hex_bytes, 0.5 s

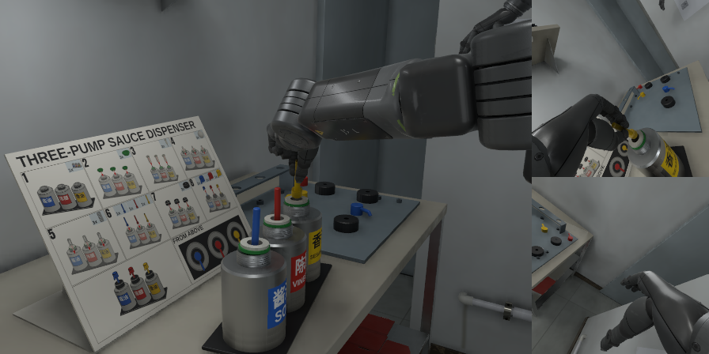R 623 50 1443, 0 100 0, -83 0 56, 96, tips 15 -12 123, 21 106 124, 4 106 125, -13 107 122, -28 104 102. L 57 219 809, -2 89 45, 3 45 -89, 0, tips 15 -39 124, 24 -52 125, 6 -55 126, -10 -42 58, -22 -41 52. Base. Camera 421, 0 27 96, 100 0 0

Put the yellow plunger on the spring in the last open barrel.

8037FB7FD8008008000008008008008008008008008008008008008008008008007F88697FF7F47FF800FFB800800800800800800800800800800800800800800800800800800
